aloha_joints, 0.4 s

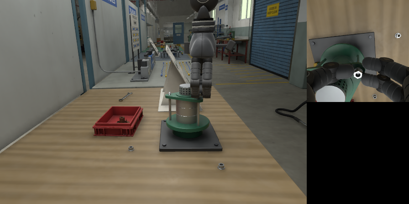R joints 33 128 -73 127 -45 6 89, 224 -752 150, 1 0 -100, 99 14 1, 11, tips 0 -18 159, 15 16 160, -15 16 161. Torso joints 744. Base. Camera 857 -640 329, -88 -37 -29, -37 93 -4
[0.568, 2.233, -1.274, 2.220, -0.788, 0.112, 1.559, 0.07, 0.000, -0.018, 0.159, 0.015, 0.016, 0.160, -0.015, 0.016, 0.161, 0.744, 0.000, 0.000, 0.000]

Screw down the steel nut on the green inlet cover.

[0.568, 2.233, -1.275, 2.221, -0.788, 0.112, 1.560, 0.05, 0.000, -0.018, 0.159, 0.015, 0.008, 0.160, -0.015, 0.016, 0.160, 0.744, 0.000, 0.000, 0.000]
